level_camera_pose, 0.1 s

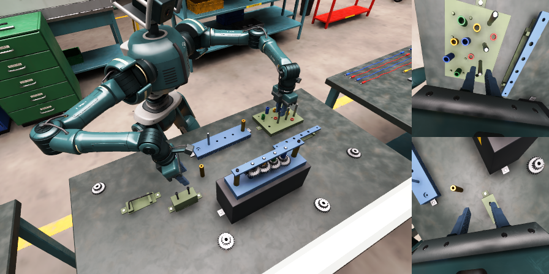R -113 650 444, 33 94 7, 22 0 -98, 46. L 308 684 806, 0 100 2, 44 1 -90, 22. Base. Camera 779, -4 72 69, 100 6 0
R472663361533594507522500402046 L577671451500600502544501410022 B500500500

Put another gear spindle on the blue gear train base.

R472662361 L577675451501600502544501410022
